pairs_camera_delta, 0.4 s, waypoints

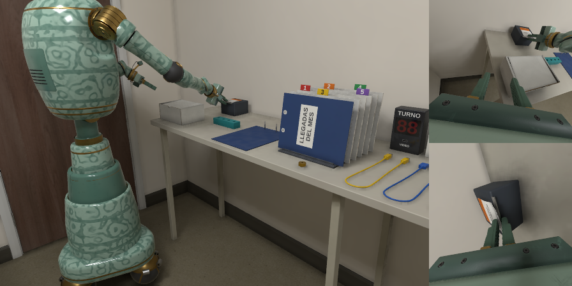R 58 -237 1818, 58 30 76, -41 91 -4, 8. L -352 -321 1854, 83 47 31, 25 19 -95, 45. Base. Camera 437, -5 -95 -32

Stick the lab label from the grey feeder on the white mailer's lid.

R: position x=+0 y=+10 z=+3 rotation rx=-0.9 ry=+0.0 rz=+1.7 grip=-8 | L: position x=+2 y=+0 z=+1 rotation rx=-0.1 ry=+0.0 rz=+0.1 | base forward=+0 left=+0 turn_left=+0.0
